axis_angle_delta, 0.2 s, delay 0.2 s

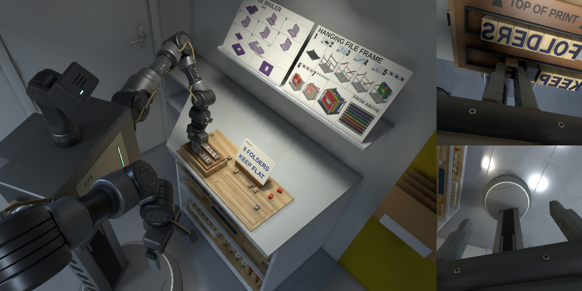R 370 -111 434, 0 0 -100, 0 -100 0, 110. L 192 520 89, -7 -10 -99, 84 -54 0, 15. Camera 597 -426 1223, -20 65 -73, 94 33 3

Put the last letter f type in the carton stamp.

right position: 0.1 0.1 0.0
left position: -0.1 -0.3 -0.3; rotation: 0.85 -0.52 0.01 6.8; gripper: 1.0
